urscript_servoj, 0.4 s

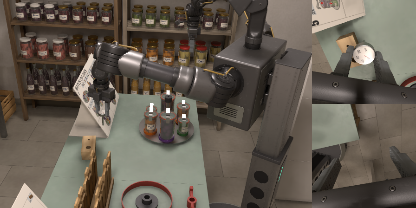R joints 132 45 -130 103 -77 26 -70, 501 -388 302, -1 0 -100, 51 -86 0, 92. L joints 108 32 -119 89 -71 15 -117, 577 293 180, 1 0 -100, -99 -12 -1, 38. Torso joints 732. Base. Camera -313 1303 993, 45 -74 -50, -84 -54 4
servoj([2.3093, 0.7833, -2.2610, 1.8008, -1.3399, 0.4603, -1.2181]) # right
rq_move(41) # right
servoj([1.8849, 0.5504, -2.0752, 1.5522, -1.2363, 0.2677, -2.0375]) # left
rq_move(167) # left
set_torso([0.732])
set_base([0.000, 0.000, 0.0000])

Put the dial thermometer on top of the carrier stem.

servoj([2.3093, 0.7841, -2.2609, 1.8020, -1.3394, 0.4592, -1.2174]) # right
servoj([1.9972, 0.4369, -2.0082, 1.8462, -1.2244, 0.3013, -1.6810]) # left
rq_move(190) # left
set_base([0.000, 0.000, 0.0004])
